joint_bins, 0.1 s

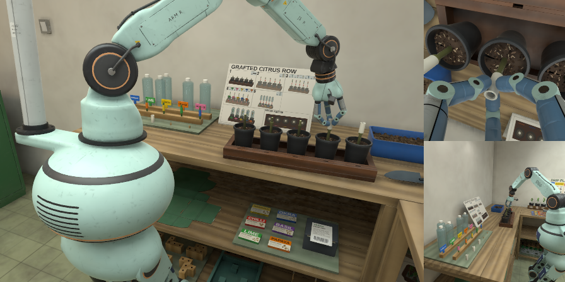R joints 49 45 77 5 36 -123, 431 -517 156, 18 -24 -95, 34 92 -17, 8, tips 0 -12 145, 9 5 143, -12 5 146. Torso joints 306. Base. Camera -594 -481 474, 86 33 -39, 36 -93 2

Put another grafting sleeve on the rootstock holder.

128 126 130 128 128 128 20 128 128 128 128 128 128 128 128 128 128 128 128 128
